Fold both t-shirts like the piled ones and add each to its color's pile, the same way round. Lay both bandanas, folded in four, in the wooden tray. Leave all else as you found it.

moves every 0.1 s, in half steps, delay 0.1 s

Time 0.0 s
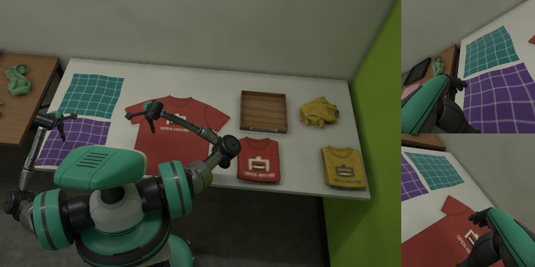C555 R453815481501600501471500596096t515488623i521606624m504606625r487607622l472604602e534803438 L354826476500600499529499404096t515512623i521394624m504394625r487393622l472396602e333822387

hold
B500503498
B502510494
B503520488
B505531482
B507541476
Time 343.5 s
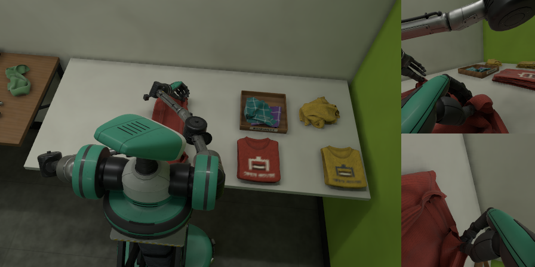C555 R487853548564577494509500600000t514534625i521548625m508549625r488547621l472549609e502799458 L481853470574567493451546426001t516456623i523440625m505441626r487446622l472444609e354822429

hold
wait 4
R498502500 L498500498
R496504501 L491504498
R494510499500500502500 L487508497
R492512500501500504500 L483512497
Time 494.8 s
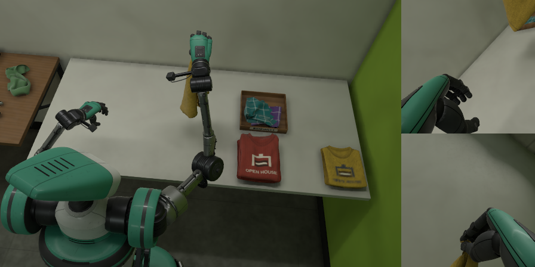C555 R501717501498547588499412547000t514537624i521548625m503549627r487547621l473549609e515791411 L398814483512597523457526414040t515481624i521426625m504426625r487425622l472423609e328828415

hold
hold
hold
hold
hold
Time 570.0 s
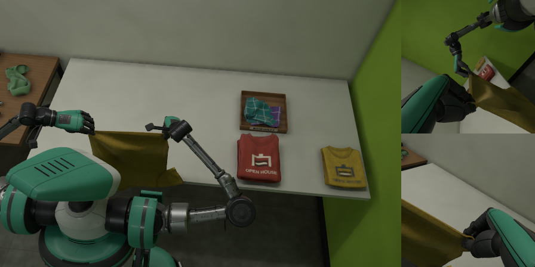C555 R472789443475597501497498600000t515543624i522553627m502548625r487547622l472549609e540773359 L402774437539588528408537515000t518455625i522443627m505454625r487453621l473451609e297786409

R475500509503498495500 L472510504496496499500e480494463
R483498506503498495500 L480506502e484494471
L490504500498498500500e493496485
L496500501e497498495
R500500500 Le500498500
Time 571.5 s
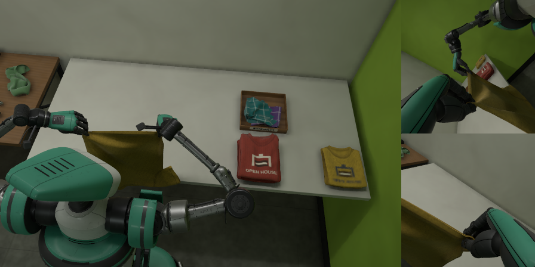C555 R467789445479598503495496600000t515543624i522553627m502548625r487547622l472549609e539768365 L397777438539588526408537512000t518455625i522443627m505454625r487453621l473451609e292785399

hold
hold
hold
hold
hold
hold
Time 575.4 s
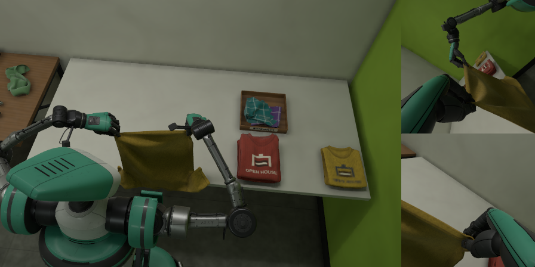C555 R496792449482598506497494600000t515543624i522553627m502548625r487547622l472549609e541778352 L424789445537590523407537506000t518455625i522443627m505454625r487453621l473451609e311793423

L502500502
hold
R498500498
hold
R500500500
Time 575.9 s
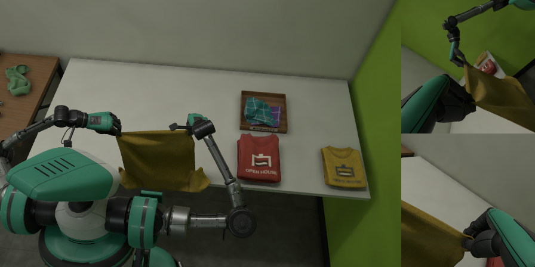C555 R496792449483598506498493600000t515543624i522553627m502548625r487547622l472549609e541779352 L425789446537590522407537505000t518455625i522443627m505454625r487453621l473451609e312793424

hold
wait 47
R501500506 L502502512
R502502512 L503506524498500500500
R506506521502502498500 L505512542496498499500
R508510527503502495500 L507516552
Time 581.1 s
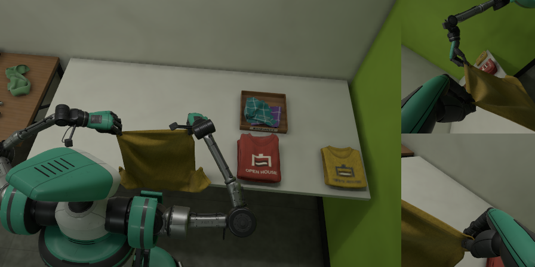C555 R497792450483598506497493600000t515543624i522553627m502548625r487547622l472549609e541778353 L425790448537590522407537505000t518455625i522443627m505454625r487453621l473451609e313794424

R507512531503502495500 L506518558498498500500
R503512534503502495500 L506520556496496501500
R504516538 L504524556e512504508
R500520541504502497500 L503526554496494499500
R500526541503504495500 L499526555496494499500
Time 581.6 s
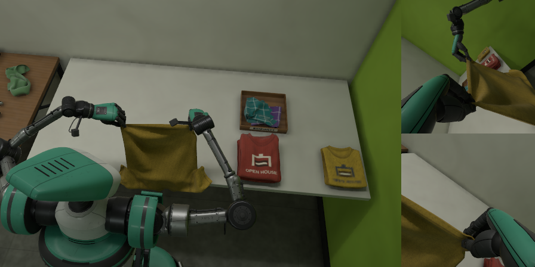C555 R498795458486599508499491600000t515543624i522553627m502548625r487547622l472549609e540776358 L427795461537591519407537502000t518455625i522443627m505454625r487453621l473451609e317796427

R498528541505504495500 L499528553496494501500
R497530544505502497500 L497530552496494501500
R497530546505502497500e493486526 L497532552496494499500
R497530544e494482528 L496532550496494499500
R497530544505500497500 L496532550496494501500
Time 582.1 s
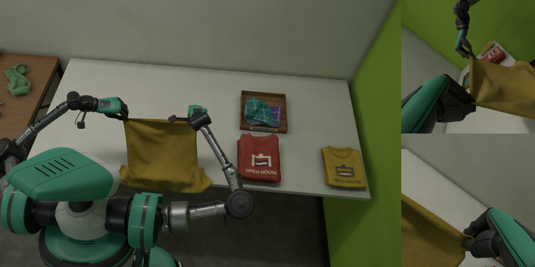C555 R498803470489599512500488599000t515543624i522553627m502548625r487547622l472549609e540773365 L426802475536592517407538496000t518455625i522443627m505454625r487453621l473451609e320799428

R495534544505500497500 L494534548496496501500
R493534546505502497500 L496536548496496499500
R493536544504502497500 L494536548496494499500
R493536544503500495500 L493538546496494499500
R493538542503500495500 L491540545496494501500
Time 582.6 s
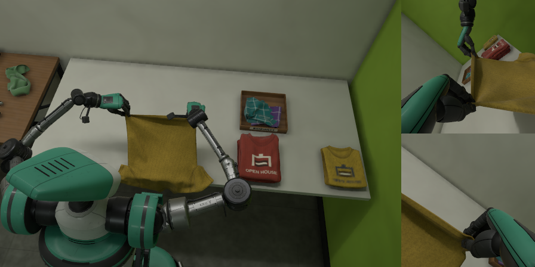C555 R497812481492599515501485599000t515543624i522553627m502548625r487547622l472549609e538771374 L425812487536592515408538491000t518455625i522443627m505454625r487453621l473451609e325802430

R493540542 L493542542496496501500
R492542540504502497500 L493542542498496498500
R492544540 L494542540498494498500
R492546539501502496500 L492544539496494499500
R491546537501500496500 L492544539496494501500
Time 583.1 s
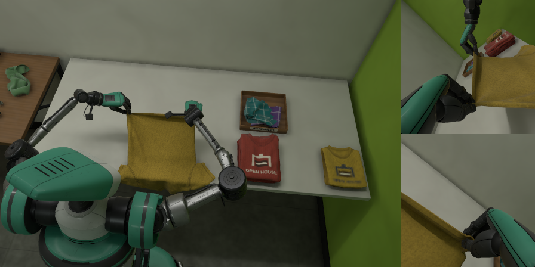C555 R495822492495599516501484599000t515543624i522553627m502547625r487547622l472549609e534771384 L424822498536592513409538486000t518455625i522443627m505454625r487453621l473451609e330806431

R491546537504500497500e481502537 L491546537496496501500e520506506
R491546535505500497500 L493548536496496501500e522504506
R492548532505502497500 L491548535496494501500
R492548530504502497500 L492548532496494501500
R492546528504502497500 L492544528496496503500
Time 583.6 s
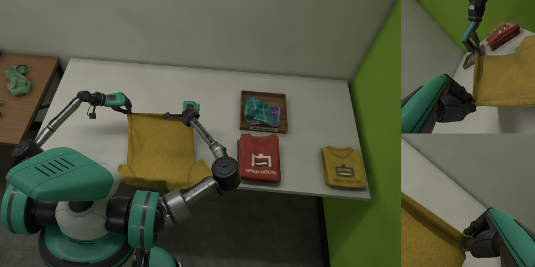C555 R493835501498598518500482598000t515543624i522553627m502547625r487547622l472549609e529772394 L422835508535593510409537480000t518455625i522443627m505454625r487453621l473451609e336808432

R493538524504500497500 L495540524496496503500
R495530517504500497500 L495530517496496503500
R498520511 L496522511
R497510505 L497508507
hold
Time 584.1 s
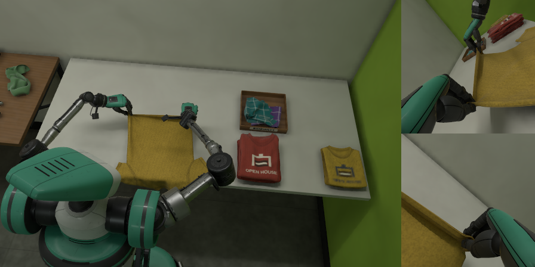C555 R491844507500598520500480598000t515543624i522553627m502547625r487547622l472549609e525776400 L420844513534594508409535477000t518455625i522443627m505454625r487453621l473451609e342809433

hold
hold
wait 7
L498500498
R498498498 L497500496 B501499500
R495498497 L495500495 B502498500
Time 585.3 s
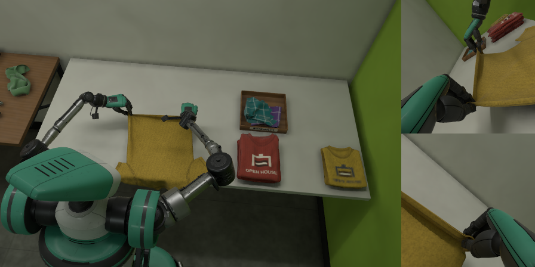C555 R491844507500598521500479598000t515543624i522553627m502547625r487547622l472549609e525776400 L420844513533594509409534477000t518455625i522443627m505454625r487453621l473451609e342809433

R495500495 L493500495 B503497500
R494502493 L493500495 B504496500
R492500491 L490498492 B504495501
R490498490 L488498490 B505494501
R485498489 L485500489 B506494501
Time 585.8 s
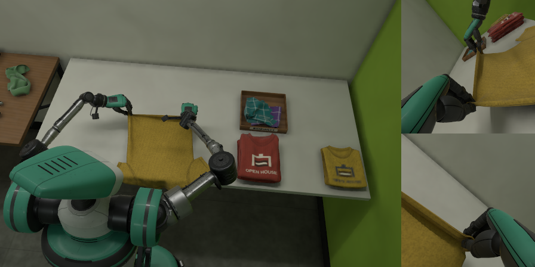C555 R491845507500598521500479598000t515543624i522553627m502547625r487547622l472549609e527776401 L420845513533594509409534476000t518455625i522443627m505454625r487453621l473451609e341810434

R485500487 L487498488 B507493500
R483502487 L483500489 B507492500
R483500485 L481500486 B508491500
R482500483 L482498483 B509491501
R482500481500502500500 L480500484 B509490501
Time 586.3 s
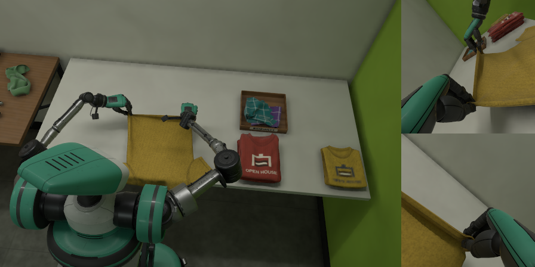C555 R491844507500598521500479598000t515543624i522553627m502547625r487547622l472549609e532777403 L420844513533594509409534476000t518455625i522443627m505454625r487453621l473451609e340811434

R478500482 L478500484 B510489501
R478500482 L476500483 B510489501
R477500480 L476498481 B511488501
R475500479e500494498 L476500481e469496486 B511488501
R475498479 L475498479 B512487501
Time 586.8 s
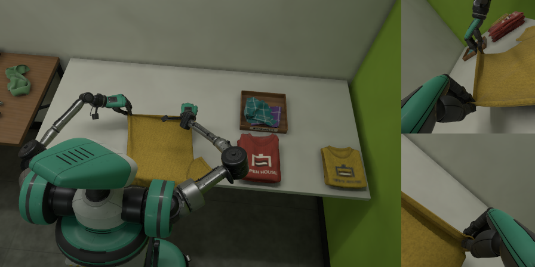C555 R491844507500598521501479598000t515543624i522553627m502547625r487547622l472549609e539777407 L420844513533594509409535476000t518455625i522443627m505454625r487453621l473451609e339812435

R475500479 L474498481 B512487501
R473500477 L471500479 B512487501
R475500477 L473500479 B512487501
R473500477 L473500477500502500500 B512487501
R473500477 L473500477 B512486501
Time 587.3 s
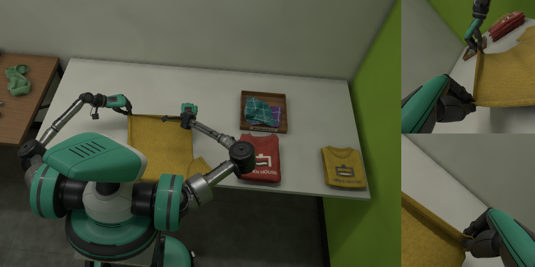C555 R491844507500598521500479598000t515543624i522553627m502547625r487547622l472549609e546777412 L420844514533594509409535476000t518455625i522443627m505454625r487453621l473451609e338812435

R473500477 L473500479 B512487501
R473500477 L473498479 B513486501
R473500479 L473498479 B513487501
R473500479 L473500479 B512487501
R475500479500502500500 L474500481 B511488501
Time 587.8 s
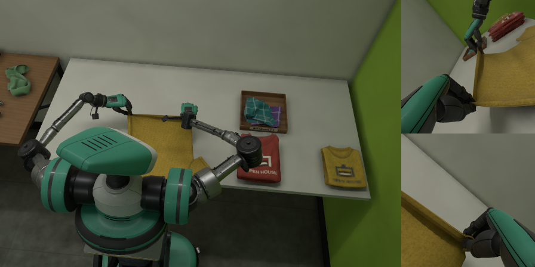C555 R491844507500598521500479598000t515543624i522553627m502547625r487547622l472549609e553778419 L420844514533594509409535476000t518455625i522443627m505454625r487453621l473451609e338812435

R475498477 L473500479 B511487501
R477498478e493494508 L475498479 B511488501
R477500480 L477500480 B511488501
R478500482 L478500484 B511489500
R478500482 L478500484 B510489500
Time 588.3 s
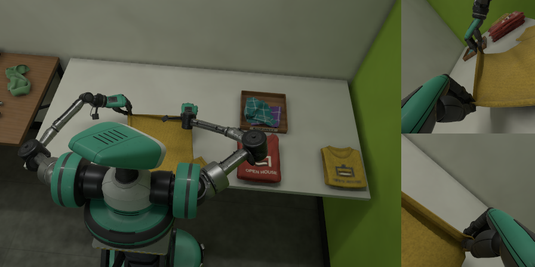C555 R491844507500598521500479598000t515543624i522553627m502547625r487547622l472549609e558777426 L420844514533594509409535476000t518455625i522443627m505454625r487453621l473451609e339811434

R480500484 L480498484 B509490501
R480500484 L480500484 B509490501
R482498483 L482500483 B508491501
R485500487 L483500487 B507492500
R487500488 L485498489 B506493501
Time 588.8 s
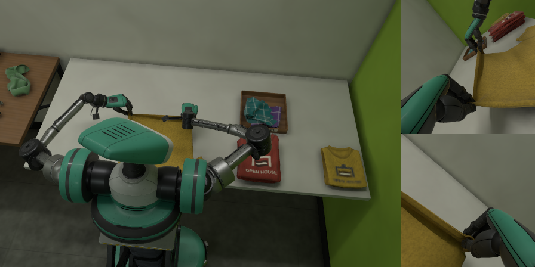C555 R491844507500598521500479598000t515543624i522553627m502547625r487547622l472549609e562778432 L420844514533594509409535476000t518455625i522443627m505454625r487453621l473451609e340809434

R487498488 L487498488500502500500 B506494500
R488498490 L488500492 B505495501
R490500492 L491500494 B505496500
R492500493 L491500494 B504496501
R495500495 L493500495 B503497500
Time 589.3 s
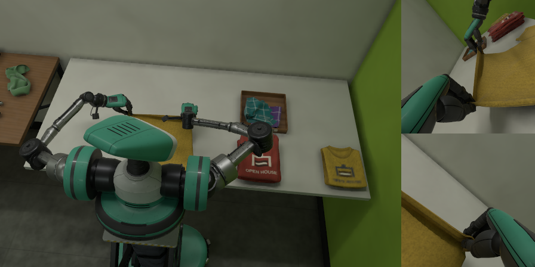C555 R491844507500598521500479598000t515543624i522553627m502547625r487547622l472549609e565778436 L420844514533594509409535476000t518455625i522443627m505454625r487453621l473451609e341808434

L495500497
R497498496 B501499500
L498498498
hold
hold
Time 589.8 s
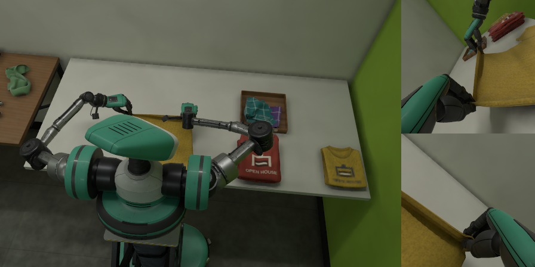C555 R491844507500598521500479598000t515543624i522553627m502547625r487547622l472549609e565778437 L420844514533594509409535476000t518455625i522443627m505454625r487453621l473451609e342808434

hold
R504504507 L504504507
R510510518 L510508518500498502500
R517516531500502500500 L517516533498496502500
R520520539 L523520542498494502500
R521522543500502500500 L524522546498494502500
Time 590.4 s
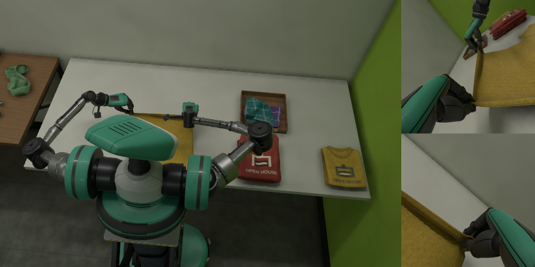C555 R493846511500598521500479598000t515543624i522553627m502547625r487547622l472549609e565779438 L422846517533594509409534475000t518455625i522443627m505454625r487453621l473451609e344810437

R522522545 L522522546501494504500
R522518545502502500500e486504513 L522520546501494504500
R522520545 L522520546501492504500
R522518545500502500500 L520520549499492504500
R522520545 L520520549499492504500
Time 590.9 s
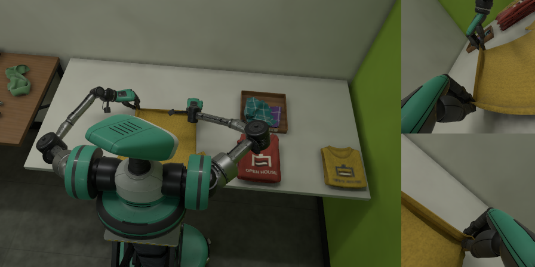C555 R498852522500598521502479598000t515543624i522554627m502547625r487547622l472549609e562781440 L428852529530595510410531470000t518455624i522443627m505454625r487453621l473451609e354813446

R520518547500502500500 L520518549501492504500
R520518547502502500500 L520518549501492504500
R518518545502504500500 L518520549499492504500
R513518544e477506519 L517520550498492502500
R511518541 L511518545500492502500
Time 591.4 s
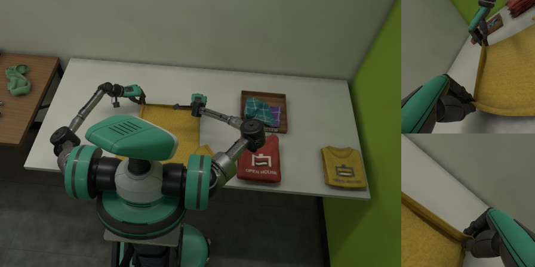C555 R503857534501598521504479598000t515543624i522554627m502547625r487547622l472549609e558784444 L433857542526596510411528464000t518454624i522443627m505454625r487453621l473451609e366814455

R510516537500502500500 L508516539501494504500
R508512527 L506512529501496504500
R504508518502502500500 L505506522500496502500
R502502508 L502504510
R500500502
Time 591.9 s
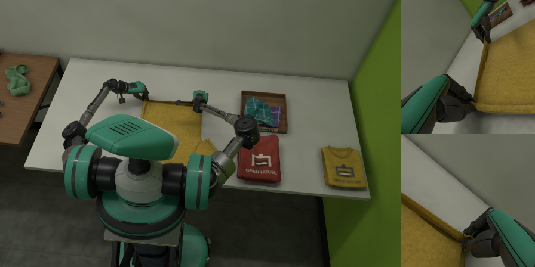C555 R505861542501598520505480598000t515543624i522554627m502547625r487547622l472549609e554786448 L435861551524597510412526460000t518454624i522443627m505454625r487453621l473451609e377813460

R500498500
hold
Rt506539478i496473487
R500500500t504525487i497485493m502499497r499508501l498507501
Rt501495498i499509500m501517501r498522502l497518502
Rt500472501i499521500m500525502r498530500l500529500
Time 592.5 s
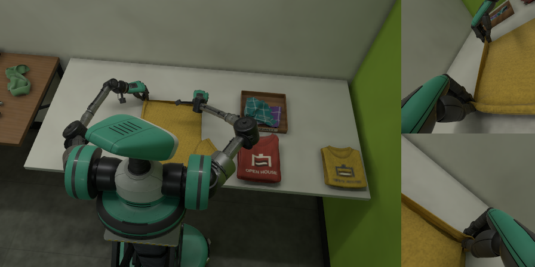C555 R506861543501598521505479598000t515543624i522554627m502548625r487549622l472550610e553786448 L435861552523597511412526459000t518454624i522443627m505454625r487453621l473451609e377813460

Rt500468501i500524499m501526501r500522499
Rt500475501m501518500r502511498
Rt500491499m501508499r502505499l501506499
Rt500499500i500501500
hold
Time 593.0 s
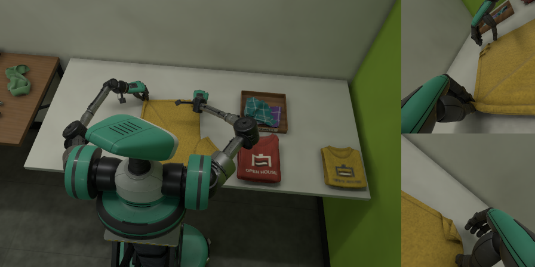C555 R506861543502598521505479598051t515514624i521580626m504579625r487578622l472580610e553786448 L435861552523597511412526459000t518454624i522443627m505454625r487453621l473451609e377813460

hold
Ri500500499
R500500502
R501500504
hold
R500500502
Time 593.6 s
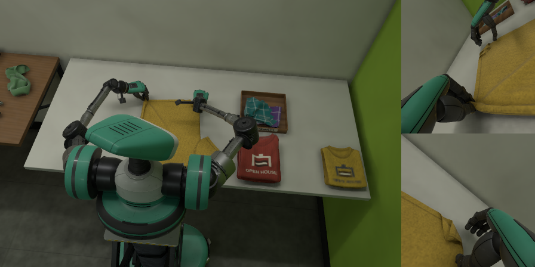C555 R506861543502598521505479598050t515514625i521579625m504579625r488580622l472582609e553786448 L435861552523597511412526459000t518454624i522443627m505454625r487453621l473451609e377813460

R500500502
R501500504
R499500504
hold
R500500502
